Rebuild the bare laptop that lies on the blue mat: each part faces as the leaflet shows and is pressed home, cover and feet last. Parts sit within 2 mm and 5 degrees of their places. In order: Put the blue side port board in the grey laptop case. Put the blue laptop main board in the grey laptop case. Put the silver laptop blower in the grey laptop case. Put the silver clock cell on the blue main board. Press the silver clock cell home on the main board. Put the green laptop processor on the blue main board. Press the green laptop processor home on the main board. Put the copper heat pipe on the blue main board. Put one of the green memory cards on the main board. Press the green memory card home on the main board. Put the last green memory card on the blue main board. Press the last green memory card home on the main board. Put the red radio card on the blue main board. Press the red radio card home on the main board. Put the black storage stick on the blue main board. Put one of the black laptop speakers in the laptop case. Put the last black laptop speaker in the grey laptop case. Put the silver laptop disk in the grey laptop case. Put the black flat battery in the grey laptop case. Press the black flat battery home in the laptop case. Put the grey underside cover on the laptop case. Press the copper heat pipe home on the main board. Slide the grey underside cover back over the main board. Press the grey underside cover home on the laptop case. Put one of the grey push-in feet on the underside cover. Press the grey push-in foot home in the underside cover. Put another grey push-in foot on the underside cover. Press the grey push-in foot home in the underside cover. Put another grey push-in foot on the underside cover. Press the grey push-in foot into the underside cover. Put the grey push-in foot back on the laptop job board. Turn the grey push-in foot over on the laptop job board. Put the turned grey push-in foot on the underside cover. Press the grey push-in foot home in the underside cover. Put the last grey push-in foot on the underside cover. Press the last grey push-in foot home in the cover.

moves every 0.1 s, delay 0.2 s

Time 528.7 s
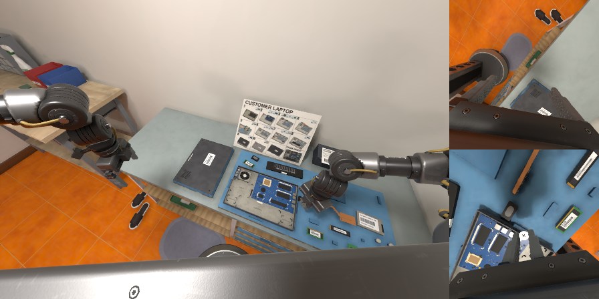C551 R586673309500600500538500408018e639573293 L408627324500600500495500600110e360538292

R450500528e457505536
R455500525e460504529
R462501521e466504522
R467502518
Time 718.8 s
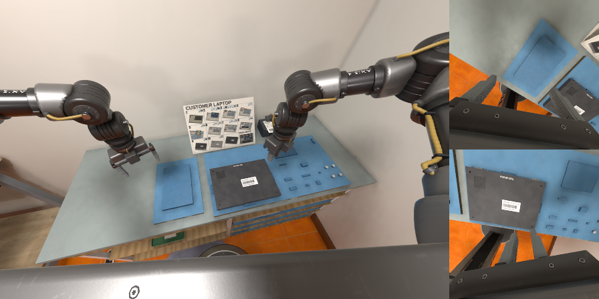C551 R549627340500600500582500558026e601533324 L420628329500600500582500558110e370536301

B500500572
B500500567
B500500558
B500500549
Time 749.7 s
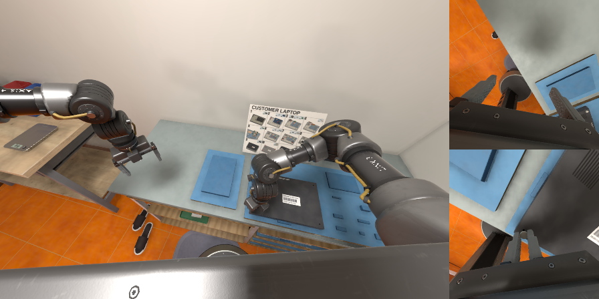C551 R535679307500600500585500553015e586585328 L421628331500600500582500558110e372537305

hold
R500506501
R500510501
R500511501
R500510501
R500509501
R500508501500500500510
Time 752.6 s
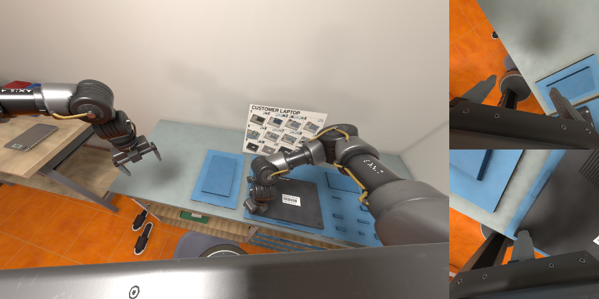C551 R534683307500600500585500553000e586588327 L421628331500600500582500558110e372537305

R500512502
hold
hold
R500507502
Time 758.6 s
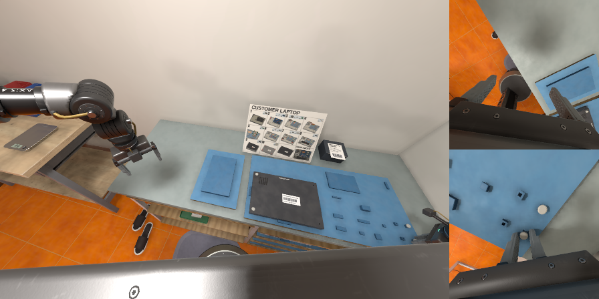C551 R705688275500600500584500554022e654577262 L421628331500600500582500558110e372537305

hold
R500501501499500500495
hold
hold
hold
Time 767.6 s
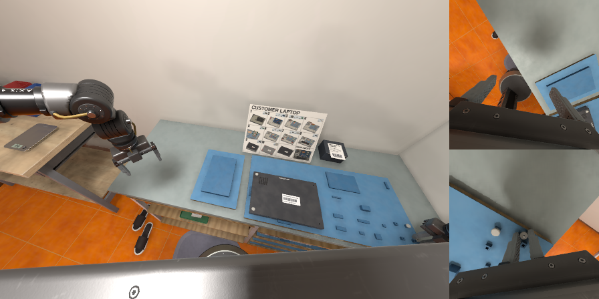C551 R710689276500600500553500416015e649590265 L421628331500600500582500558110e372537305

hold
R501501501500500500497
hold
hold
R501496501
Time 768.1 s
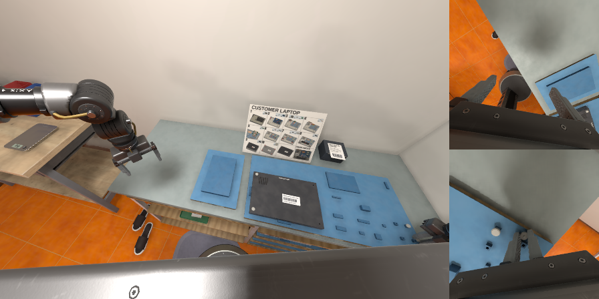C551 R710689276500600500554500416015e649590265 L421628331500600500582500558110e372537305

R500490501
R499479503
R495473505
R490473508
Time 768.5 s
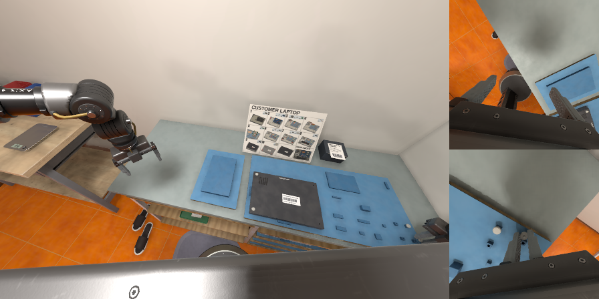C551 R710686276500600500553500415015e651586264 L421628331500600500582500558110e372537305

R484480512
R478490516
R473497520
R466501524
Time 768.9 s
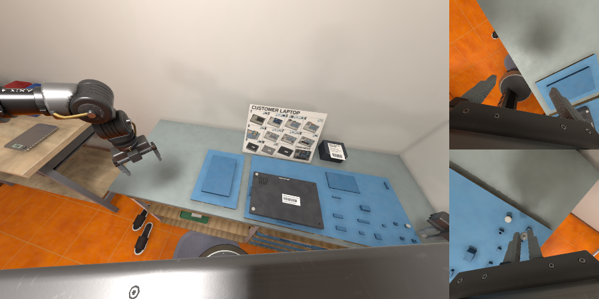C551 R705676279500600500553500415015e656571260 L421628331500600500582500558110e372537305

R462501527
R456501530
R450501534500500500500
R445501537
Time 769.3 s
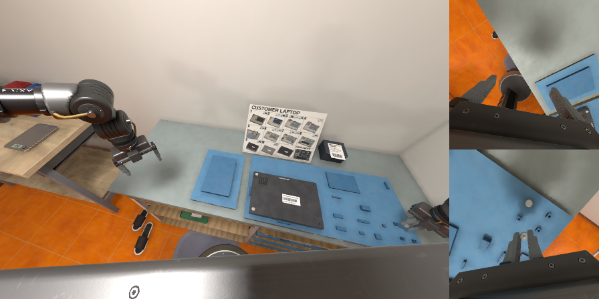C551 R691676289500600500553500415015e657565258 L421628331500600500582500558110e372537305

R443501539
R442501539
R443501539
R442501540
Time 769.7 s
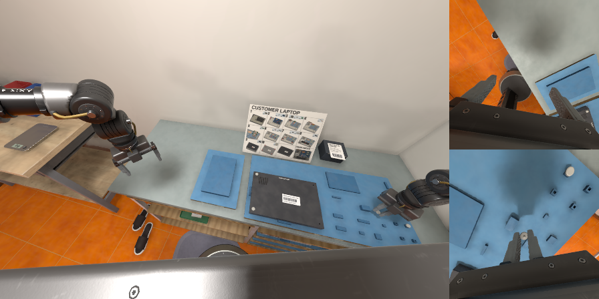C551 R670676303501600500553500415015e657565261 L421628331500600500582500558110e372537305

R442502540
R444502538
R446501536
R452501533e487509527
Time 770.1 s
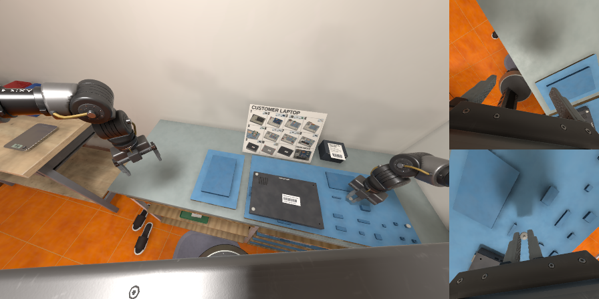C551 R647676318500600500553500415015e654570270 L421628331500600500582500558110e372537305

R458501529e487507525
R464502525e487506523
R469502521
R475502517
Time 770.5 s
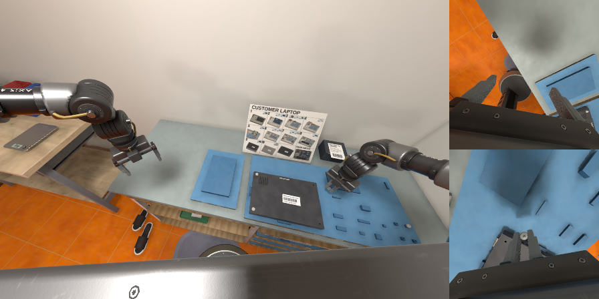C551 R628676330500600500553500415015e647575283 L421628331500600500582500558110e372537305

R481501514
R487502509
R492504506
R496505504
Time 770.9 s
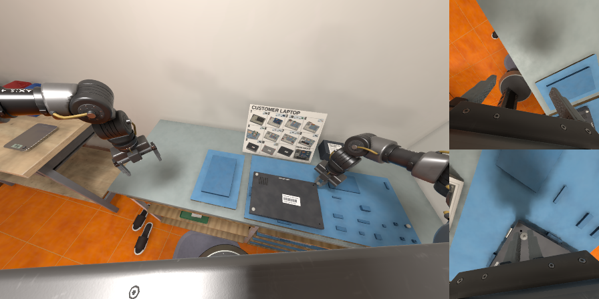C551 R619676337500600500553500415015e642578290 L421628331500600500582500558110e372537305

R499506502
R500506501
R501506501
R500504501
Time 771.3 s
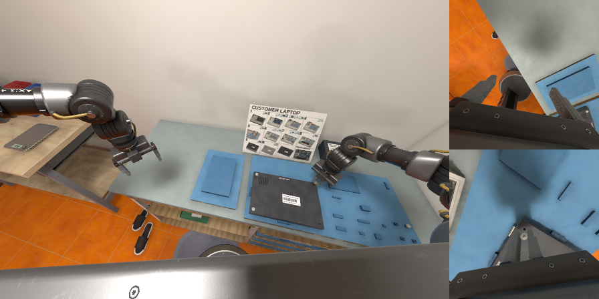C551 R617678337500600500553500415015e641579292 L421628331500600500582500558110e372537305

R500503501
hold
hold
hold
hold
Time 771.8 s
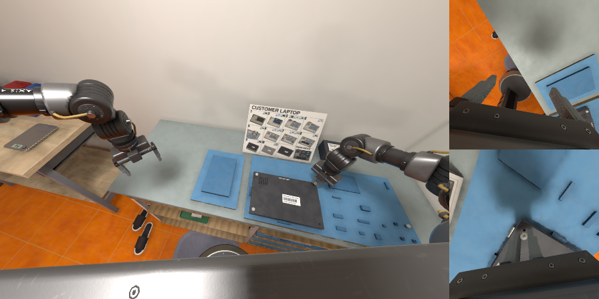C551 R617679337500600500553500415015e640580292 L421628331500600500582500558110e372537305

hold
R501506501
R501510501
R501512501
R501511501
R501510500
R500508501500500500506
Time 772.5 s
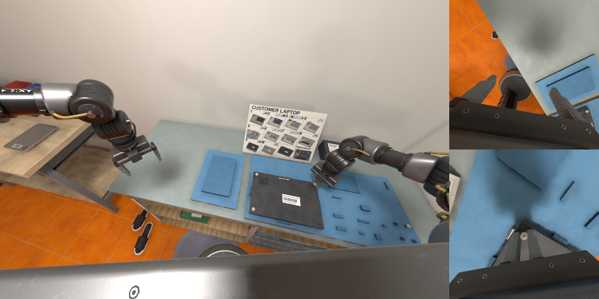C551 R617681337500600500553500415015e640581293 L421628331500600500582500558110e372537305

hold
hold
R500502501
R500501501
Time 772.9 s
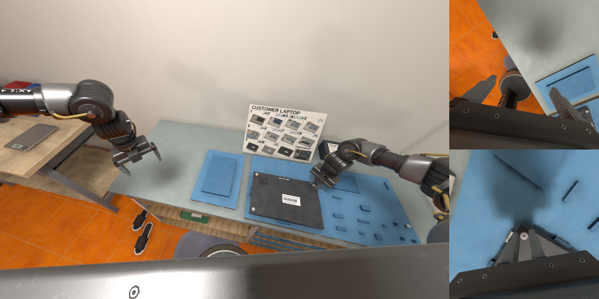C551 R618684337500600500553500415021e639583293 L421628331500600500582500558110e372537305

R500498501
R500494501
R500494501
R499496502
hold
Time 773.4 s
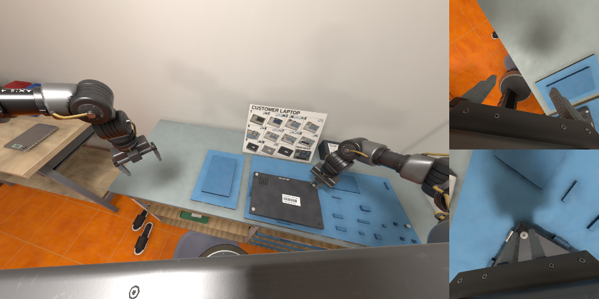C551 R618682337500600500553500415021e639582292 L421628331500600500582500558110e372537305

hold
hold
R500502501500500500479
hold
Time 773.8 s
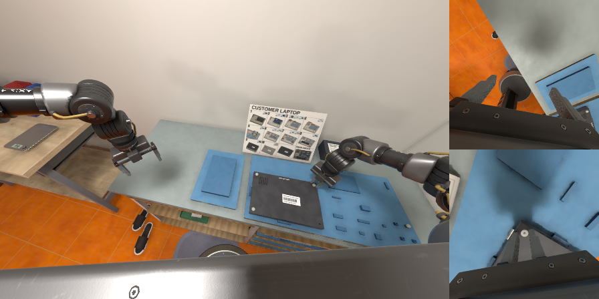C551 R617681337500600500553500415021e640581292 L421628331500600500582500558110e372537305

hold
hold
R500503501
R500506501
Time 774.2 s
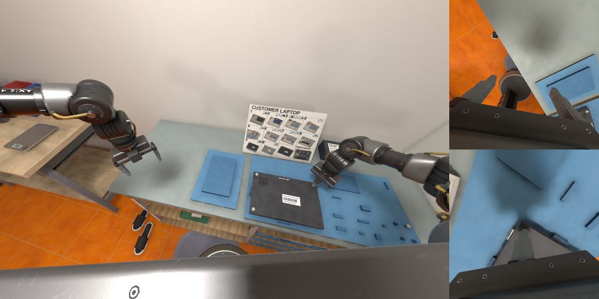C551 R617681337500600500553500415000e640581292 L421628331500600500582500558110e372537305

R500509501
R500510501
R500512501
R500515501
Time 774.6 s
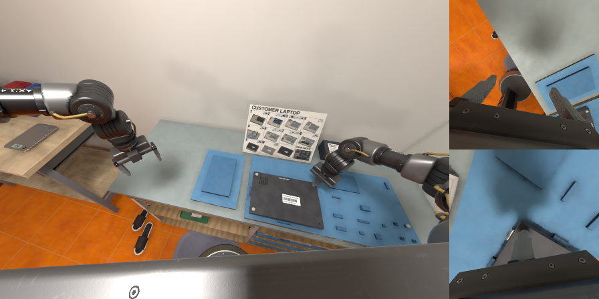C551 R618682338500600501553500415000e640582293 L421628331500600500582500558110e372537305

R500516501
hold
hold
R500510501
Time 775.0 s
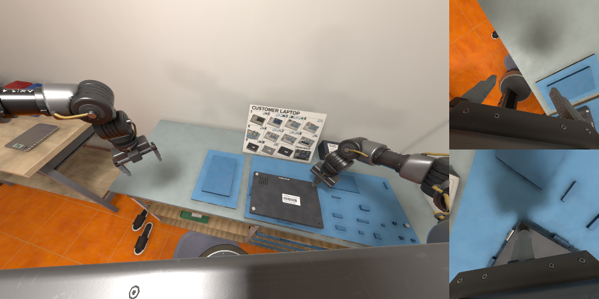C551 R618682339501600501553501415000e640583294 L421628332501600500582499558110e373538307

R500503501499500500515
R500495501
R500487501499500501526
R500483500
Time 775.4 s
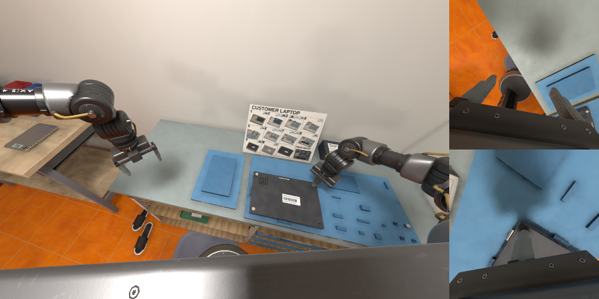C551 R617682338501600500553500415000e639582293 L421628331500600500582500558110e372537305

R500486499500500500500
R500493500
hold
hold
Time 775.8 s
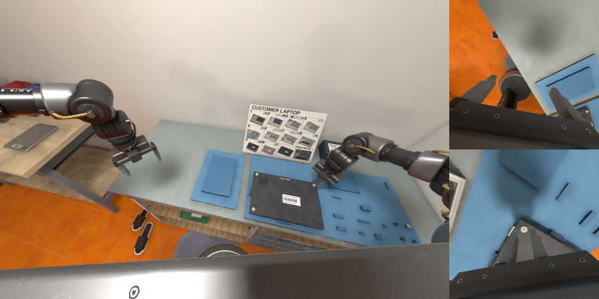C551 R618676337500600500553500415026e641579292 L421628331500600500582500558110e372537305

hold
hold
hold
hold
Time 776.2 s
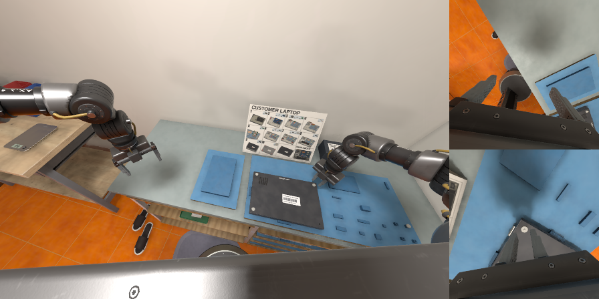C551 R617676337500600500553500415026e641579291 L421628331500600500582500558110e372537304

R500501500
hold
hold
R500501502
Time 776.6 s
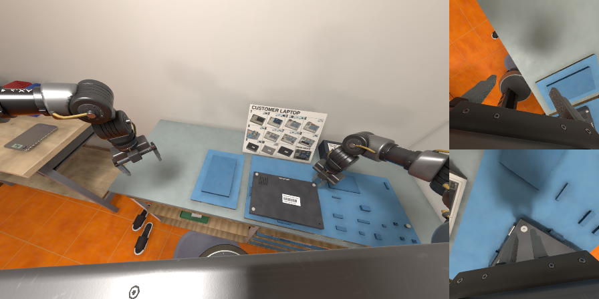C551 R617675337500600500553500415026e641579292 L421628331500600500582500558110e372537305

R500500501
R500499501
R500499501499500500500
R500500501
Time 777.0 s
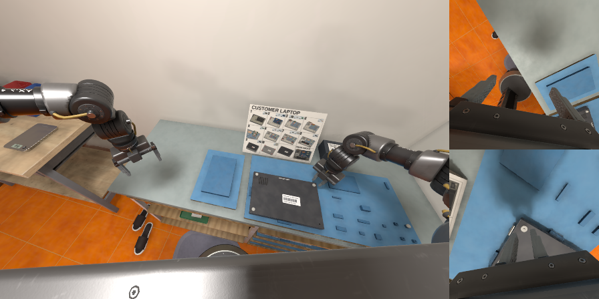C551 R617675337500600500553500415026e641579291 L421628331500600500582500558110e372537305

R500502501
R500504501
R500505501
R500505501
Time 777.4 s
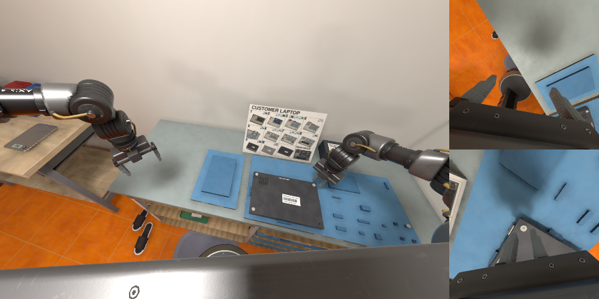C551 R617675337500600499553499415026e641578292 L421628331500600500582500558110e372537305

R500506501
R500506501
R500505501
hold
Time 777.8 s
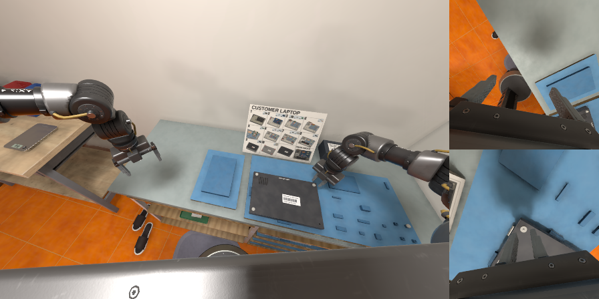C551 R617676337500600499553499415026e641579292 L421628331500600500582500558110e372537305

R500503501
hold
hold
hold
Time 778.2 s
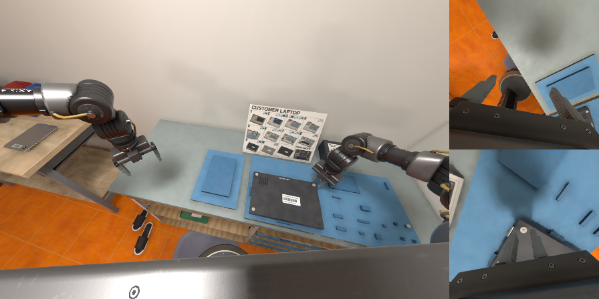C551 R617677337500600499553499415026e641580292 L421628331500600500582500558110e372537305

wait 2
R501508502
R501514503501500500496
R501517502
R501515502
R500510501
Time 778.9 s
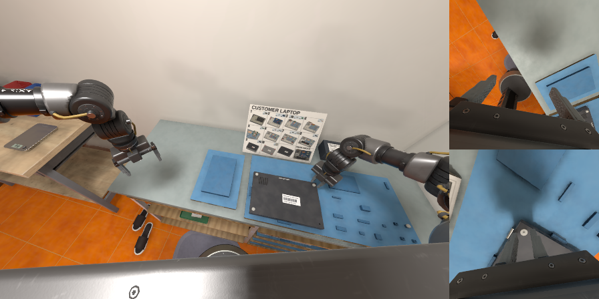C551 R618680337500600500553500415026e640581292 L421628331500600500582500558110e372537305

hold
hold
R500501502500500500495
hold
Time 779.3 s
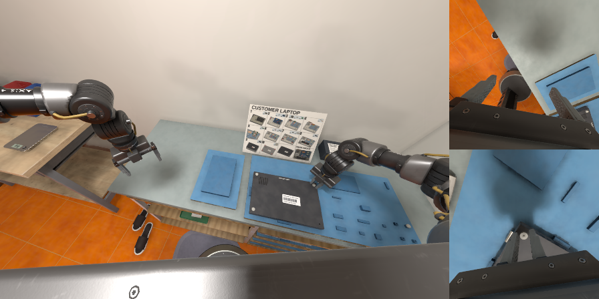C551 R618683337500600500553500415022e639583292 L421628331500600500582500558110e372537305

R500502502500500500496
R500502501
hold
hold
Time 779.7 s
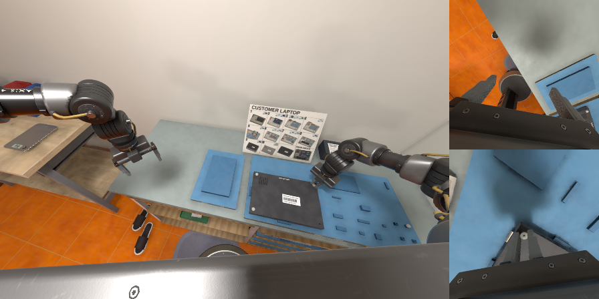C551 R618683337500600500553500415015e639583292 L421628331500600500582500558110e372537305

R500497501500500500497
R500491501
R500485502
R500484501
R500489501
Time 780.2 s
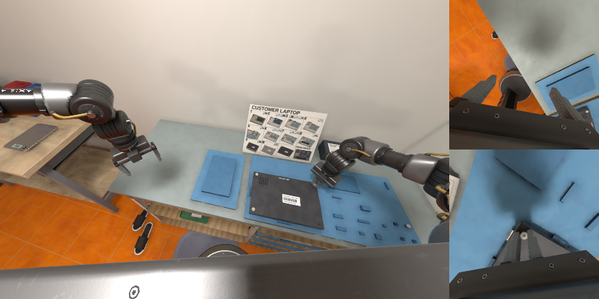C551 R618680337500600501553500415015e640582292 L421628331500600500582500558110e372537305

R499496501
hold
hold
R499503502
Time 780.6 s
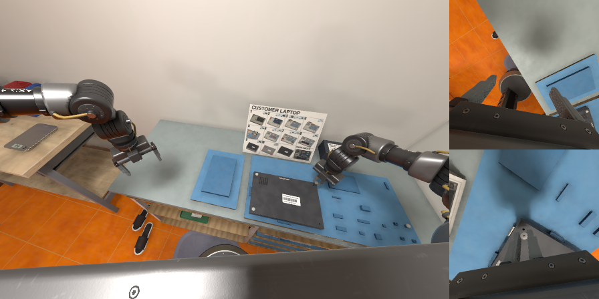C551 R618676337500600501553500415015e641579291 L421628331500600500582500558110e372537305

hold
R499505501
R500506501
R500506501
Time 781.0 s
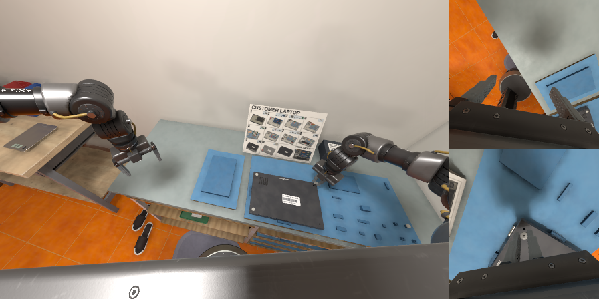C551 R617677337500600500553500415015e641580291 L421628331500600500582500558110e372537305

R501505501
R500505501
hold
hold
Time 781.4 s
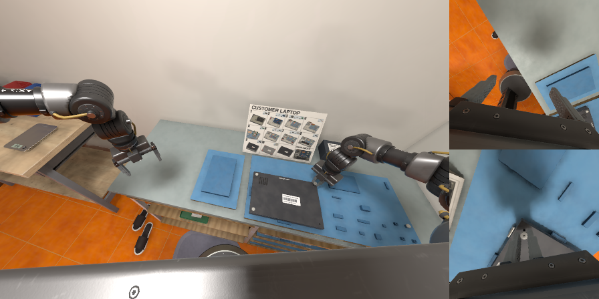C551 R617678337500600500553500415015e641580292 L421628331500600500582500558110e372537305

hold
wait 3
R501506501
R501510501
R500512501
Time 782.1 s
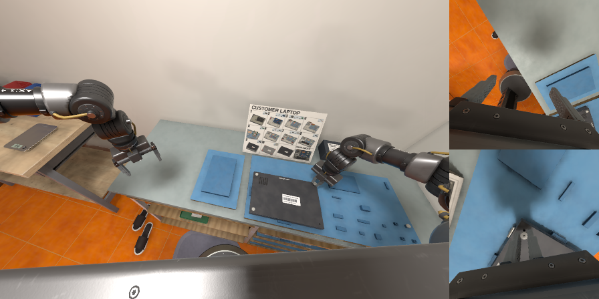C551 R617679337500600500553500415015e640581292 L421628331500600500582500558110e372537305

R499511502
R500509502
R500508501499500500506
hold
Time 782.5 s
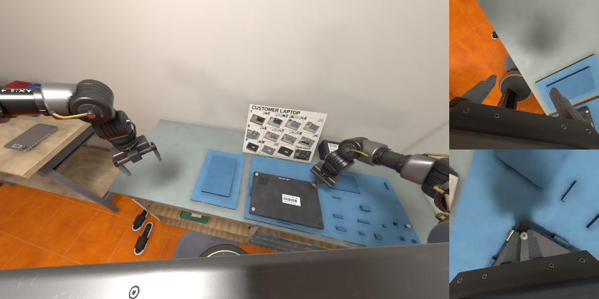C551 R617683337500600500553500415015e639583292 L421628331500600500582500558110e372537305

hold
hold
hold
R500498501
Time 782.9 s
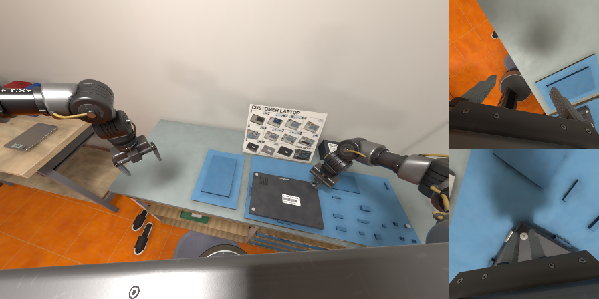C551 R617684337500600500553500415021e639583293 L421628331500600500582500558110e372537305

R500494501
R500493501
R500496501
R500499502
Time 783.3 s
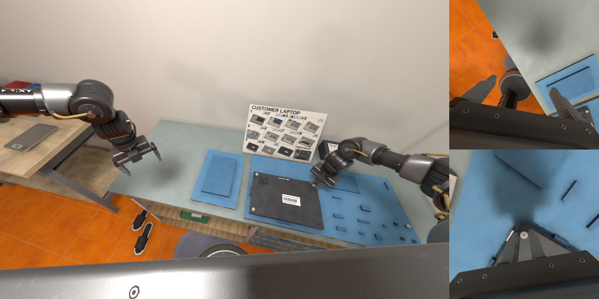C551 R617682337500600500553500415021e639583292 L421628331500600500582500558110e372537305

hold
hold
hold
R500501501500500500479
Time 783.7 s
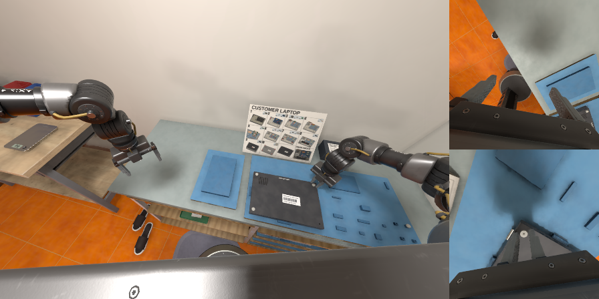C551 R617681337500600500553500415021e639582292 L421628331500600500582500558110e372537305

hold
hold
hold
hold
hold
